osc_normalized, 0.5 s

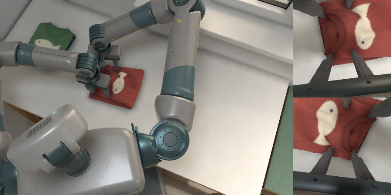R 525 -111 25, -1 -3 -100, 30 95 -3, 54. L 414 -49 25, -2 -4 -100, -50 -87 4, 54. Base. Camera -71 -143 1163, 34 -8 -94, -22 -98 0

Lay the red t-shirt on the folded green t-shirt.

[0.001, -0.003, -0.024, 0.000, 0.000, 0.000, 0.15, 0.000, 0.004, -0.033, 0.000, 0.000, 0.000, 0.15, 0.000, 0.000, 0.000]
